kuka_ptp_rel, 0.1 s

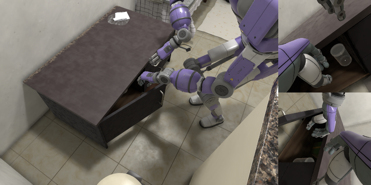R joints 68 58 -102 123 -34 -72 63, 356 -218 429, 32 -46 -83, 82 57 1, 81, tips 15 -1 124, 21 95 126, 3 95 125, -12 94 122. L joints 49 3 -49 72 7 -27 0, 455 -115 340, 13 -12 -98, -68 71 -18, 20, tips 15 -30 124, 21 -64 126, 4 -64 125, -12 -65 122. Torso joints 163. Camera 673 608 1295, -14 -57 -81, -97 24 0

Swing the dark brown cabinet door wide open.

R: GRIP(96.0)
L: PTP_REL {A1 -1.86, A2 1.41, A3 1.32, A4 1.85, A5 -0.81, A6 0.32, A7 0.51}
